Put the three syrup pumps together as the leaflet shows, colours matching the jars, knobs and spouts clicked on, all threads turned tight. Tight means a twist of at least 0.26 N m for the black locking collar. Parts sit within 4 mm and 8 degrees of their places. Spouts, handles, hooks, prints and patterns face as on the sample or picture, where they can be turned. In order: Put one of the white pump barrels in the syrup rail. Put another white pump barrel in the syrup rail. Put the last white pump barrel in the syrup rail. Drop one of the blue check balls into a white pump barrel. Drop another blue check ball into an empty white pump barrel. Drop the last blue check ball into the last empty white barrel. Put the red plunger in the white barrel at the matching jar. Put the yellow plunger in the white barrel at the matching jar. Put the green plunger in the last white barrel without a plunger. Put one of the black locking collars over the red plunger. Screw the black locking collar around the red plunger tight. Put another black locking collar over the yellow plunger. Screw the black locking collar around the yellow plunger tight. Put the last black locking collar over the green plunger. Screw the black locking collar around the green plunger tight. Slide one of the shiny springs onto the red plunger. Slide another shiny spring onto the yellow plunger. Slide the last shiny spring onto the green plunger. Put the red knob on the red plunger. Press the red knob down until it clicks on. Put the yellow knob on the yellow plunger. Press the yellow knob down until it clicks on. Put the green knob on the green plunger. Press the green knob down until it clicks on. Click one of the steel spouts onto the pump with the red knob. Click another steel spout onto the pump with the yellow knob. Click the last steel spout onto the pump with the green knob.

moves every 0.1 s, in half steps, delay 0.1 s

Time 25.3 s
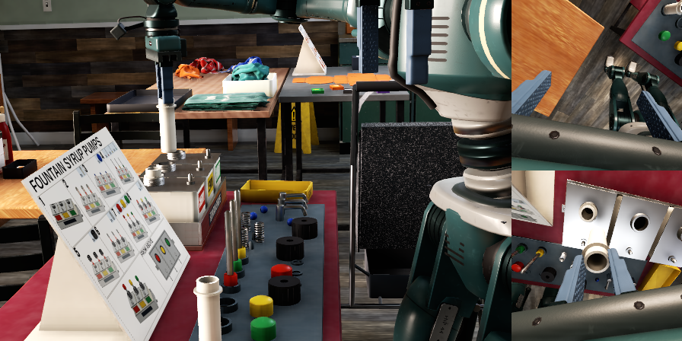C513 R452553652500600500466500594029e520508683 L534524464500600501475499597110e604479438

R478514596e506502504
R485524568502498499500e503504501
R491524538
R497516514
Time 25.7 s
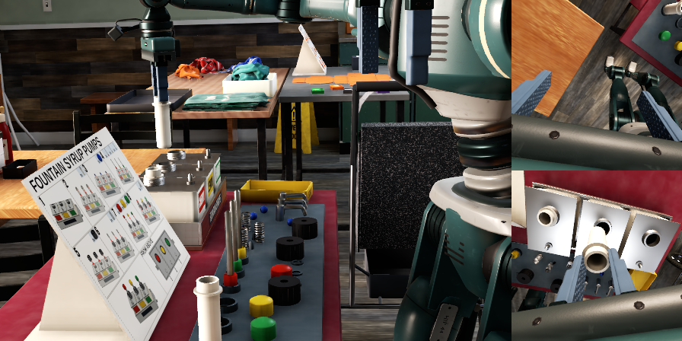C513 R448557669501600500464501593029e521508684 L534524464500600501475499597110e604479438

hold
hold
hold
R502514499499498503500
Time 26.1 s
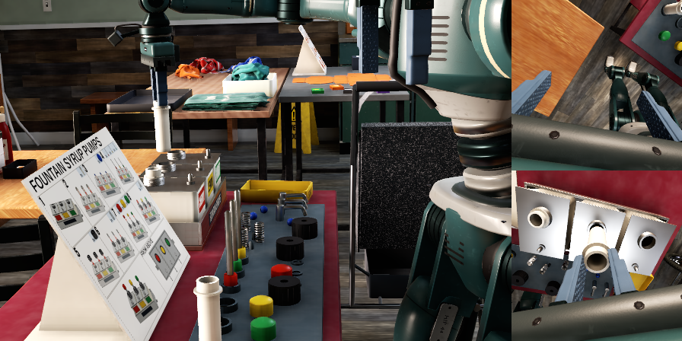C513 R448558670501600500464500593029e521508684 L534524464500600501475499597110e604479438

R504530499
R504534500
R503532501
R502528499
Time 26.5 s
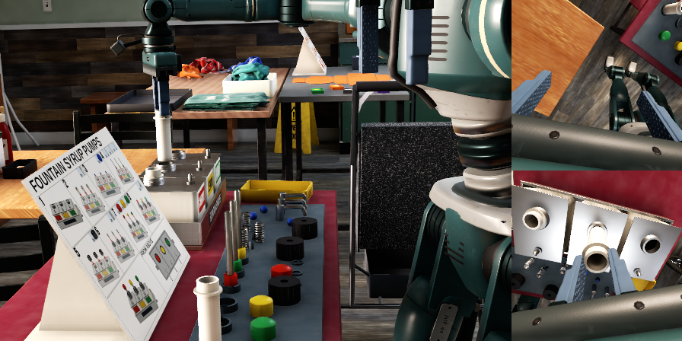C513 R448565670499600499463500593029e523510685 L534524464500600501475499597110e604479438

R502524499
R500514500
hold
hold
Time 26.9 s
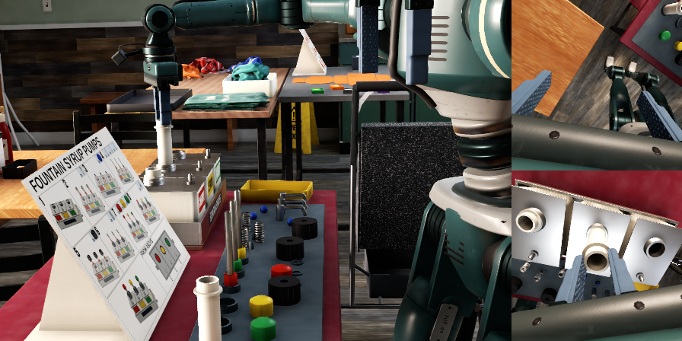C513 R448569670500600499463500593029e523511685 L534524464500600501475499597110e604479438

hold
R500502500498508501500
R500504500498516501500
R500508500500524500500
R499516498500530500500
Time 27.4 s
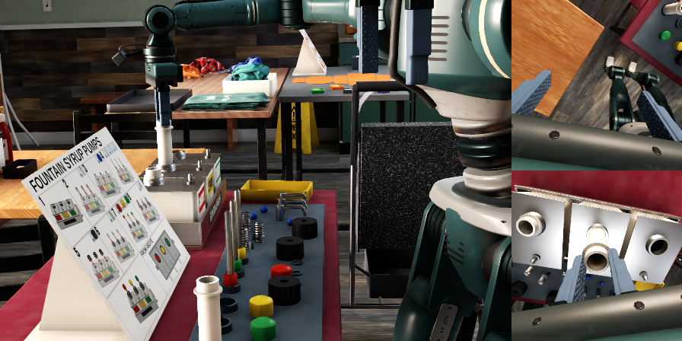C513 R448570670499600499474501597029e523511685 L534524464500600501475500597110e604479438

R499540498500534500500
R500562500500534500500
R498568501500532500500
R500562500500528500500
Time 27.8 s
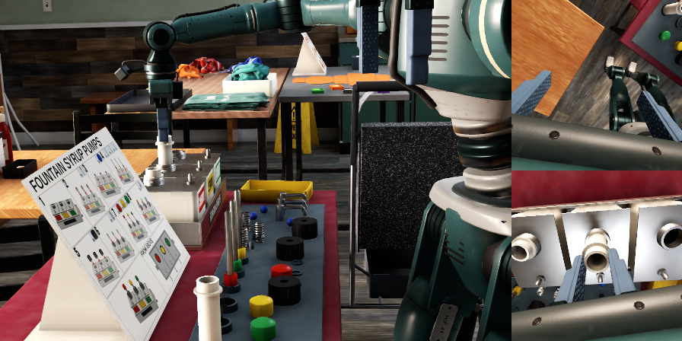C513 R448581670499600499499501600029e522513684 L534524464500600501475500597110e604479438

R500544500501518502500
R500526500501508502500
R500510500500502500500
hold
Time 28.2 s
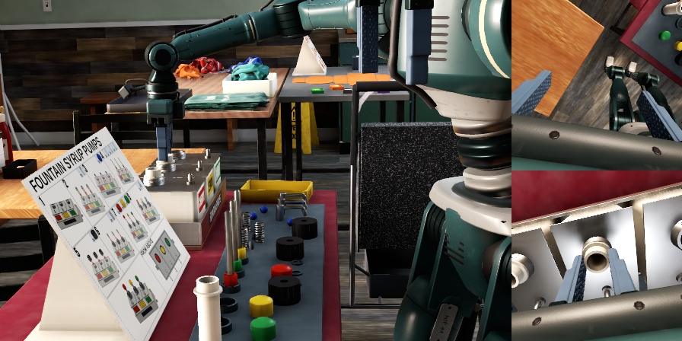C513 R448588670499600499508501600029e521515683 L534524464500600501475499597110e604479438

hold
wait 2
R500500500500500500512
hold
hold
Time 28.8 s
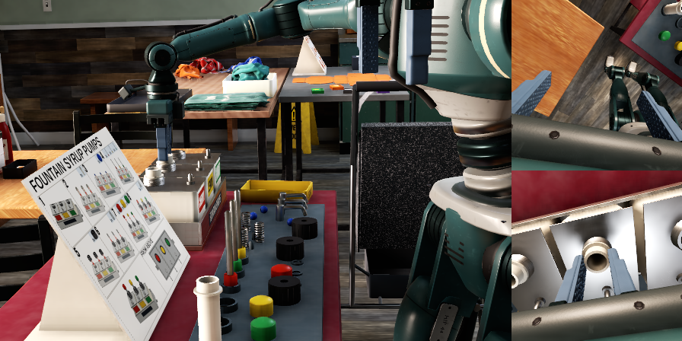C513 R448588670499600499508501600035e521515683 L534524464500600501475499597110e604479438

hold
R501492497
R500476496
R503464475500498500504e503486503
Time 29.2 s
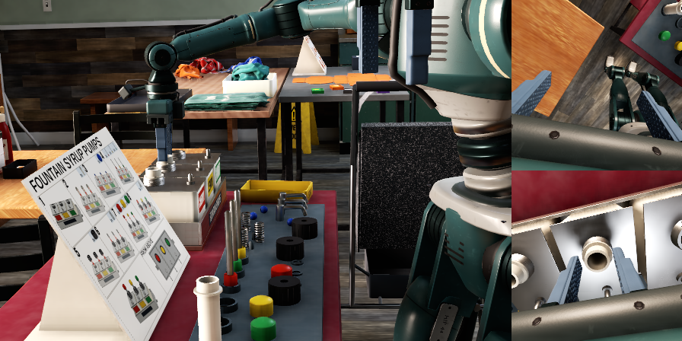C513 R448587670499600499508501600041e521515684 L534524464500600501475500597110e604479438

R512464440e499484503
R516472413500496500500
R518482399500494500500
R519492397
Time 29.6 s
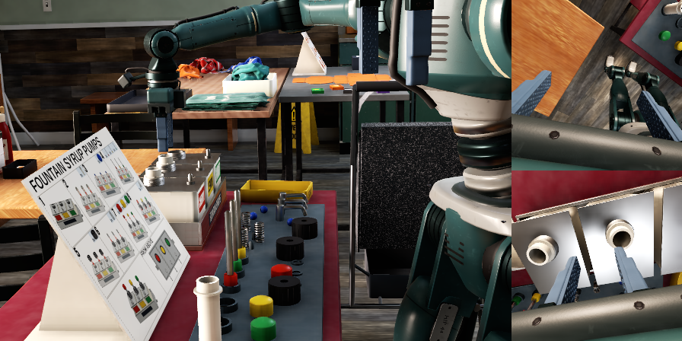C513 R451580655499600500505500600045e521512683 L534524464500600501475499597110e604479438

R519498397499496498500
R519500397499494498500
R518502395e462498472
R519504397500496500500e460496468
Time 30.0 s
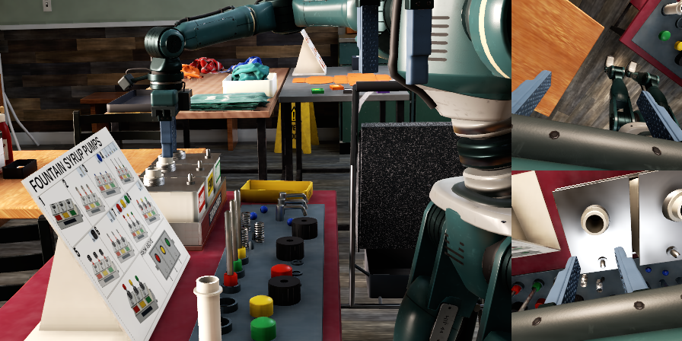C513 R456579633499600500502500600045e514512678 L534524464500600500475500597110e604478438

R519504397500494500500e459498464
R519506397
R517506397500496500500
R517508397500494500500
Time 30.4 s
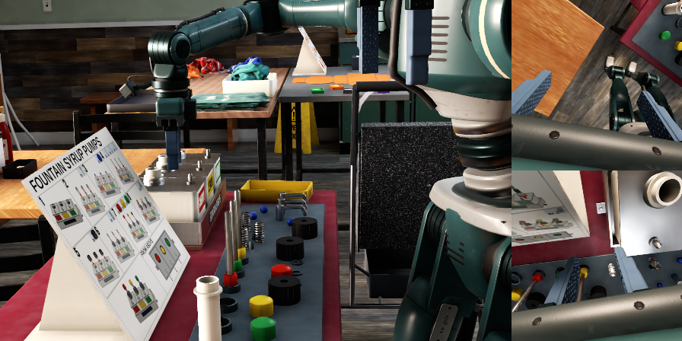C513 R461580610499600500499499600045e504513668 L534524464500600500475500597110e604479438

R519508397497494499500
R519508397497496499500e456504435
R519508397500496500500e458502428
R519508397500496500500e460504421 Le497502499
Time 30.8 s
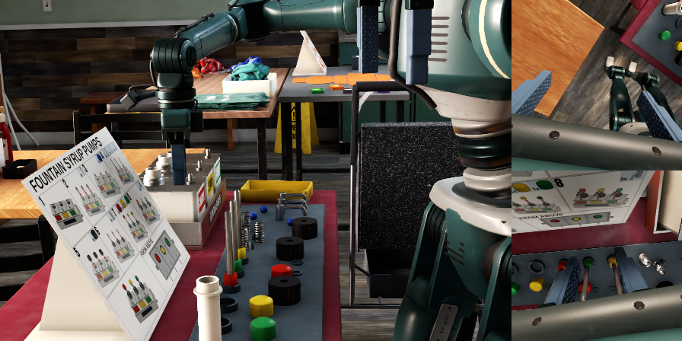C513 R465582587499600500495500600045e494514653 L534524464500600500475500597110e604478438

R519510397500494500500e465508417
R517510397500494500500e470510415
R517508397498496501500e476508413
R519510397498496501500
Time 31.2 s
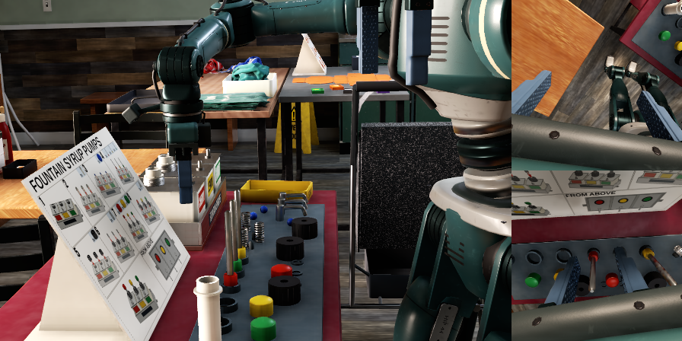C513 R470584564499600501491499600045e487516634 L534524464500600501475500597110e604479438

R519512397500494500500
R519510397
R519510397498496501500
R519510397498494501500e509506405
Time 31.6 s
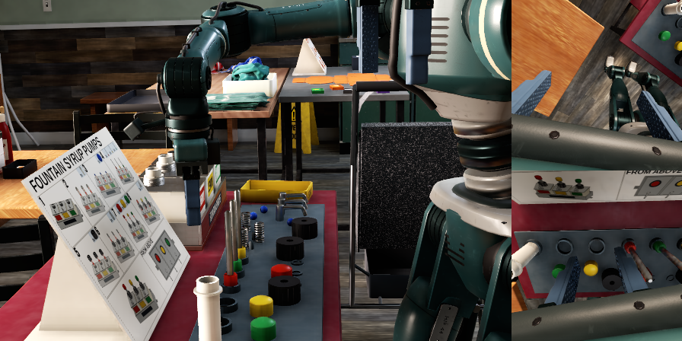C513 R474586541500600501488499599045e486520612 L534524464500600500475500597110e604479438

R517510397500494500500
R518510399500496500500
R518512401498496501500
R515510415498496501500
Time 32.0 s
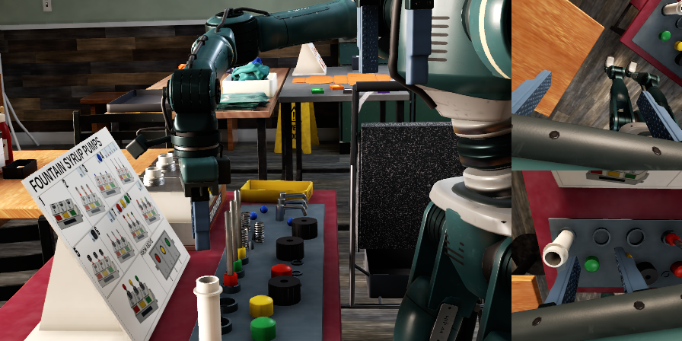C513 R479589519500600501484499599045e492522589 L534524464500600500475500597110e604479438

R510510441
R504508466
R501504487498498501500
hold
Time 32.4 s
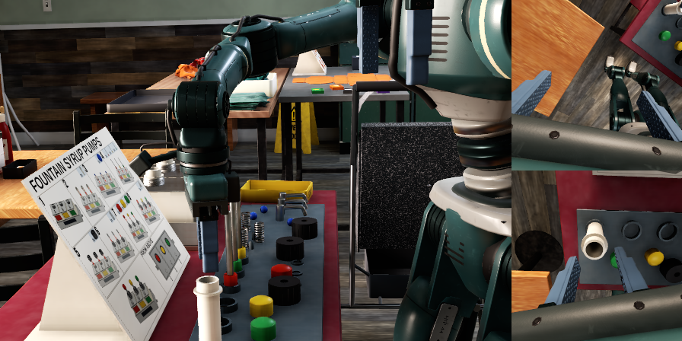C513 R481591507500600500483500598045e497524580 L534524464500600500475500597110e604479438

hold
hold
hold
R498512501
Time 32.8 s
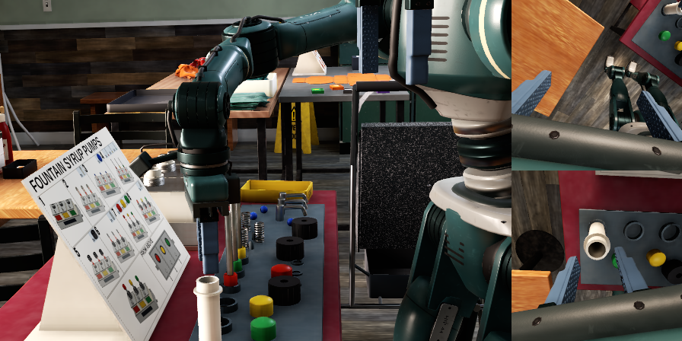C513 R481591507500600500482500598045e497524580 L534524464500600501475499597110e604479438

R496526500502502499500
R496532500
R498530501500500500460
R500518500500500500460e503502497
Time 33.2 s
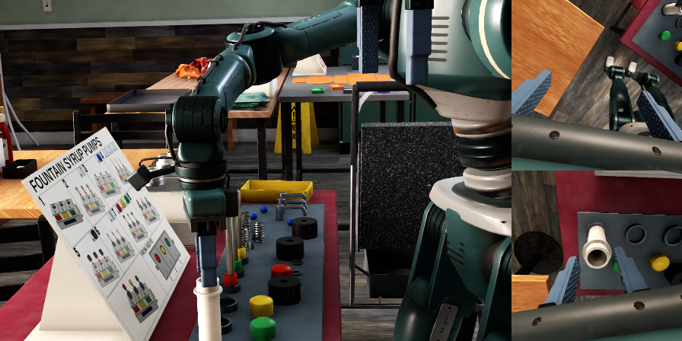C513 R480597507500600500483500598041e498527579 L534524464500600501475499597110e604479438

R500506500500500500460
hold
hold
R500486500
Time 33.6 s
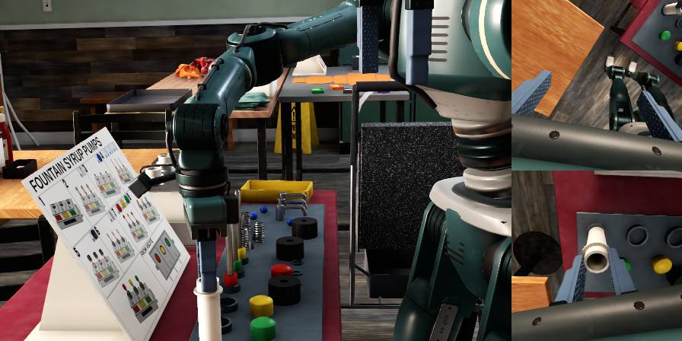C513 R480597507500600500483500598029e498527578 L534524464500600501475499597110e604479438

R500470504
R496456529
R492450559500498500500
R488452581
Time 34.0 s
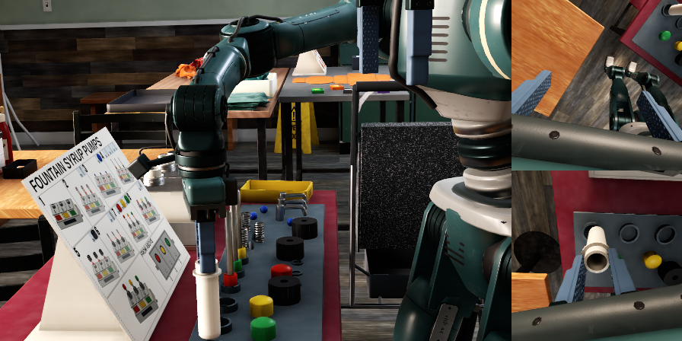C513 R479589514500600500482500598029e493522587 L534524464500600501475499597110e604479438

R488458594502498499500e465470599
R488464599501496497500e472470602
R487466601e480474601
R487468603502498499500e489478600
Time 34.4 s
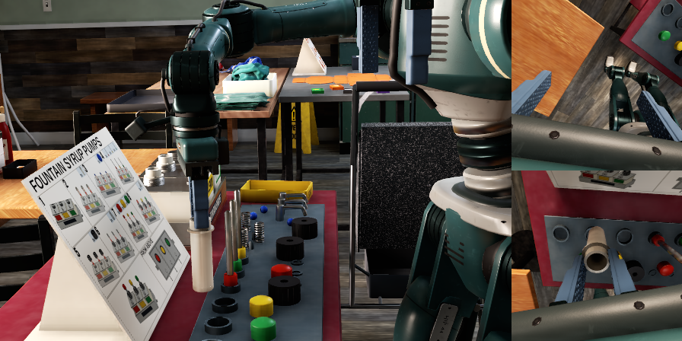C513 R476580535500600500480500598029e486516609 L534524464500600501475499597110e604479438

R487470603502496499500e497482599
R487472603e505482603
R487474603500498500500e511484596
R487474603502496499500e517486596
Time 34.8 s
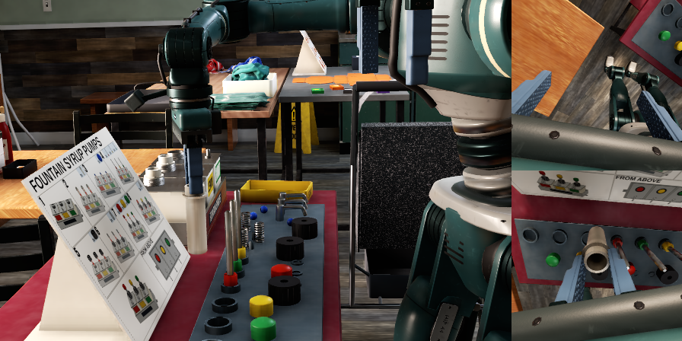C513 R473574558500600500478500598029e487512631 L534524464500600501475499597110e604479438

R486472604e525486595
R486474604500498500500e531484589
R487476603500498500500
R487476603502496499500
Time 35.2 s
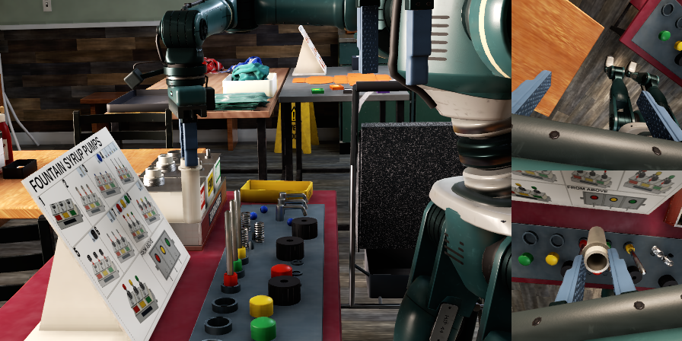C513 R470568581500600500476500597029e493509652 L534524464500600501475499597110e604479438

R485476602
R485476602500498500500
R487478603500498500500
R487480603502496499500
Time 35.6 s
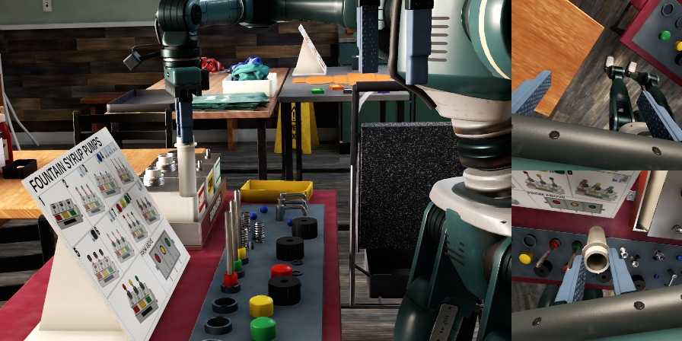C513 R466563603500600500474500596029e504508669 L534524464500600501475499597110e604479438

R487480603e551492551
R486480604500498500500e552494547
R486480604500498500500e553500544
R486482606500498500500e548502536
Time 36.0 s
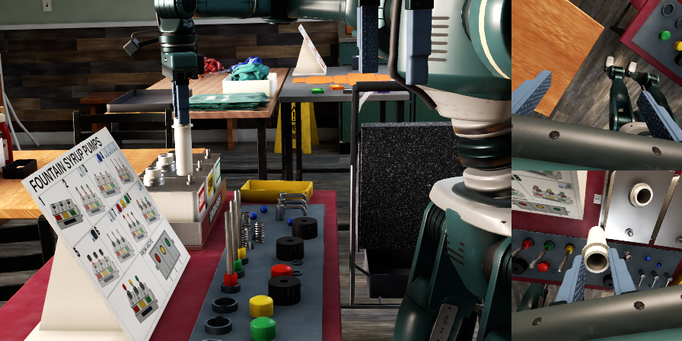C513 R463559626500600500471500596029e516508680 L534524464500600501475499597110e604479438

R486482606502496499500e543498529
R487482603
R487484603500498500500
R486488606500498500500
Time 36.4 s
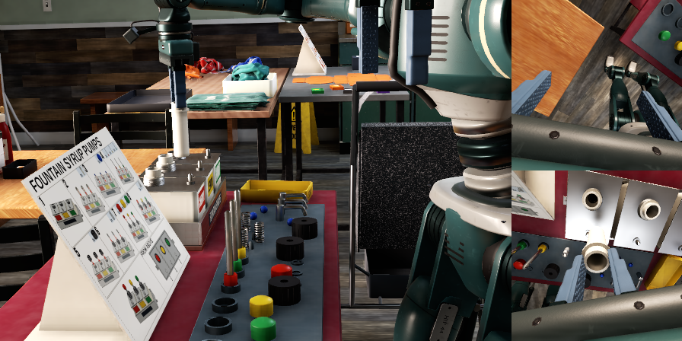C513 R459555649501600500469500595029e525508686 L534524464500600501475499597110e604479438

R486490606502496499500
R486490606
R486492604501498502500
R486496604501498502500
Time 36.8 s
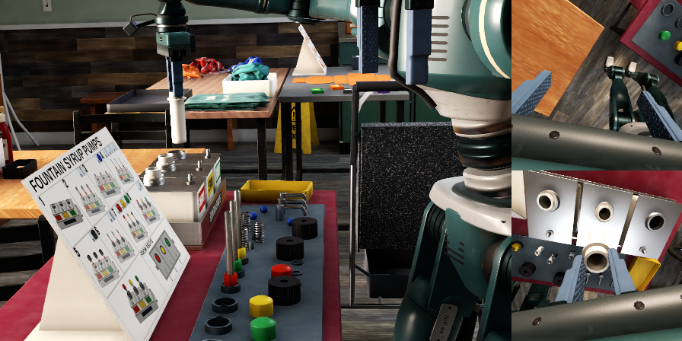C513 R456553672501600500467500594029e528509688 L534524464500600501475499597110e604479438

R486500606502496499500
R486506604
R487514597501498502500
R491522567501498502500
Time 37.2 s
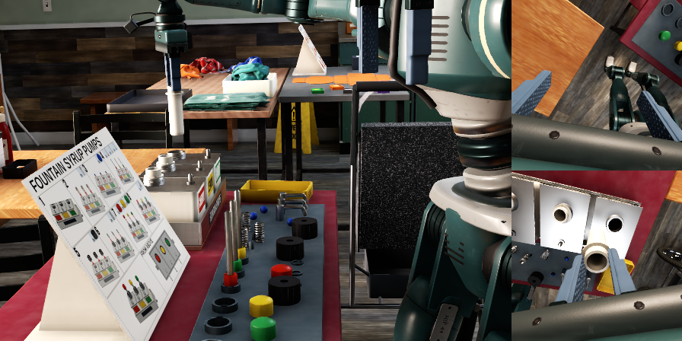C513 R452554695501600499465501594029e526509687 L534524464500600501475499597110e604479438

R493524539
R495516515
hold
R499500498
